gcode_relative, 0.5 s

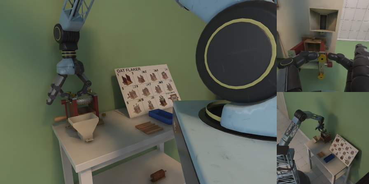R 591 -483 966, 1 0 -100, 77 64 0, 28, tips 0 -28 158, 30 108 170, 0 24 160, -30 101 173. Base. Camera 216 295 1155, 9 -97 -22, -100 -9 -4

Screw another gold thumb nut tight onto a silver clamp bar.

G91 G1 X-7.0 Y-11.9 Z0.4 A0.0 B0.0 C0.0 S31.1
M100 (thumb) 0.0 2.6 -0.1
M100 (index) 0.0 10.3 -8.6
M100 (middle) 0.0 -1.0 0.8
M100 (ring) 0.0 14.7 -10.6
